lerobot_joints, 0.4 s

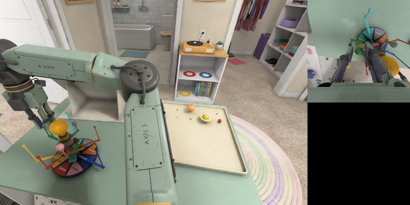R joints 5 112 -83 86 -68 98 87, 627 356 162, -1 0 -100, -6 -100 0, 31. Torso joints 538. Base. Camera 243 -6 531, 79 -6 -61, -7 -100 0
{"j1.pos": 4.8, "j2.pos": 112.4, "j3.pos": -83.5, "j4.pos": 86.2, "j5.pos": -67.5, "j6.pos": 97.7, "j7.pos": 87.4, "grip.pos": 26, "t1.pos": 538.3, "forward.pos": 0.0, "left.pos": 0.0, "turn_left.pos": 0.0}

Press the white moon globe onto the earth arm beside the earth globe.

{"j1.pos": 4.5, "j2.pos": 114.8, "j3.pos": -81.7, "j4.pos": 83.5, "j5.pos": -65.6, "j6.pos": 100.5, "j7.pos": 86.1, "grip.pos": 26, "t1.pos": 538.5, "forward.pos": 0.1, "left.pos": 0.1, "turn_left.pos": 0.0}
